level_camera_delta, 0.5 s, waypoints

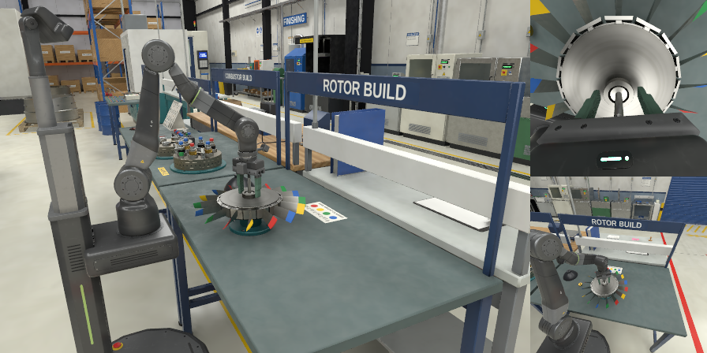R -68 458 1303, 0 100 0, 79 0 -62, 67. Base. Camera 593, -1 29 96, 100 3 0

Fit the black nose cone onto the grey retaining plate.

R497408514500497500500 B500500500
